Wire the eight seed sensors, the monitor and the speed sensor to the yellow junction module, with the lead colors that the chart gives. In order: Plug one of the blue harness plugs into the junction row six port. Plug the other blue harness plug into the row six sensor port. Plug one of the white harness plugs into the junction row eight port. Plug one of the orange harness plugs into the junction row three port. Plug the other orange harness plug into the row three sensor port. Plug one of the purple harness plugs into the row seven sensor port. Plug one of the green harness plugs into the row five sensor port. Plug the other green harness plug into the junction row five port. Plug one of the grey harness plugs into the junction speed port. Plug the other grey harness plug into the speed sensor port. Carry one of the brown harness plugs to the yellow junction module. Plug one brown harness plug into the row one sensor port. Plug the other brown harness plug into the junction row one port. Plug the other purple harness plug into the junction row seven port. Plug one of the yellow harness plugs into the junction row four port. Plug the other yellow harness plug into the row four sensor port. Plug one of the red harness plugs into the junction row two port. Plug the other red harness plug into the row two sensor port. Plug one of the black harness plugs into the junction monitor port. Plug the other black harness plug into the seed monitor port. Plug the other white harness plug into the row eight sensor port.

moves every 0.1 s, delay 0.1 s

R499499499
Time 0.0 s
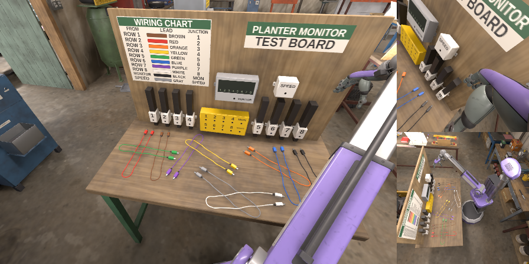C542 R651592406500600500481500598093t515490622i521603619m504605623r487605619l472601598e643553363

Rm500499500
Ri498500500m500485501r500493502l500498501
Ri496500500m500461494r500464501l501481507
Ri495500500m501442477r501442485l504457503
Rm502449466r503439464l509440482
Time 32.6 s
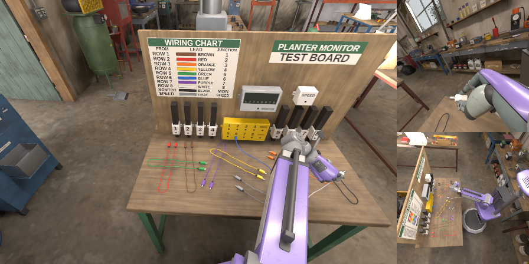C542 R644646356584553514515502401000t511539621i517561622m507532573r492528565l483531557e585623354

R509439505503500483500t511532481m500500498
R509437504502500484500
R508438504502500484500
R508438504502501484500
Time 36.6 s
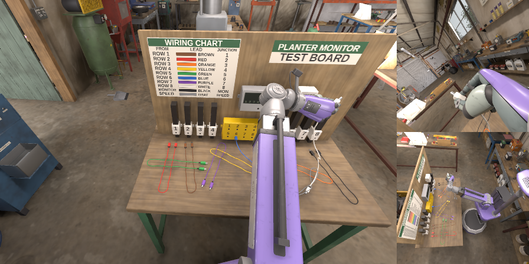C542 R619592388577531555559496420000t519538621i516562622m507532570r492528564l483531556e559588358

R486560537490479511500
R487560537489479510500
R486558535489481508500
R485554529490485507500
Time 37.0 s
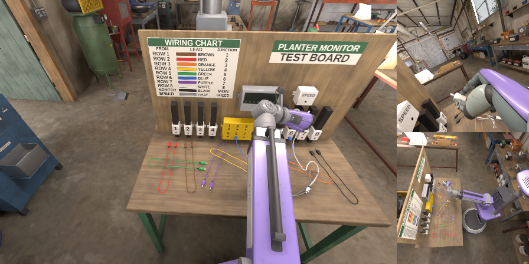C542 R613618404555549568580494440000t516538621i516562622m507532570r492528564l483531556e558602361

R483550523491488506500
R482549521491489505500
R482549521490489505500
R482548521490489505500
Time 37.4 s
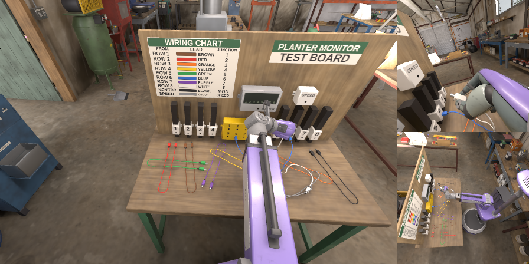C542 R606637413542560568588493452000t515538621i516562622m507532570r492528564l483531556e556612364

R482548521490489504500
R482548521491489503500
R482548521491490503500
R482549521490490503500
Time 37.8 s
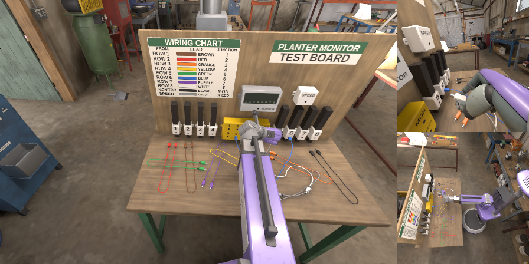C542 R598658422529571565594492467000t515538621i516562622m507532570r492528564l483531556e554624370

R482548521489490502500
R481548522489489502500
R481546525490489502500
R486542531492490501500
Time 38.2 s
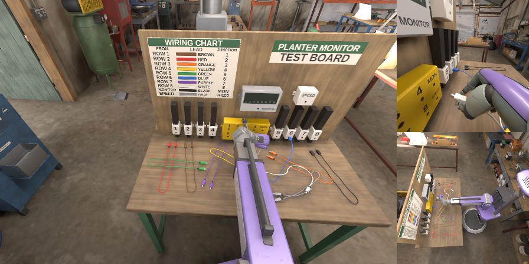C542 R589679431518580557598490483000t515538621i516562622m507532570r492528564l483531556e551638378

R492533532494493501500
R497518523
R500505513
R501499504500499500500t504529484i507467485
